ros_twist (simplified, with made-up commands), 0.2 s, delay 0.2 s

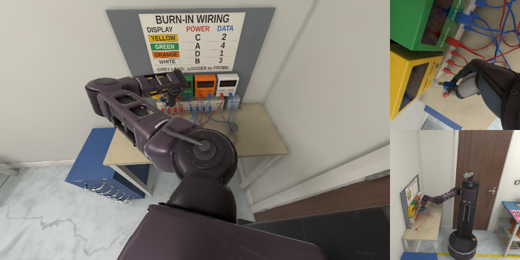R 350 -582 162, 90 -12 -42, -43 -18 -88, 3, tips 14 27 105, 15 47 106, 6 38 53, -9 36 47, -18 35 42. Base. Head -78 52. Camera 67 -77 611, 13 -60 -79, -98 -21 0

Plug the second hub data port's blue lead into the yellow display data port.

twist: {linear: {x: -0.036, y: -0.014, z: 0.026}, angular: {x: 0.29, y: -0.48, z: -0.45}}
gripper: {position: 0.000}
thumb: {thumb_x: -0.006, thumb_y: 0.004, thumb_z: 0.000}
index: {index_x: 0.000, index_y: -0.005, index_z: 0.000}
middle: {middle_x: 0.000, middle_y: 0.000, middle_z: 0.000}
ring: {ring_x: 0.000, ring_y: 0.000, ring_z: 0.000}
little: {little_x: 0.000, little_y: 0.000, little_z: 0.000}
cmd_vel: {linear: {x: 0.000, y: 0.000}, angular: {z: 0.00}}
head: {pan: 0.00, tilt: 0.00}
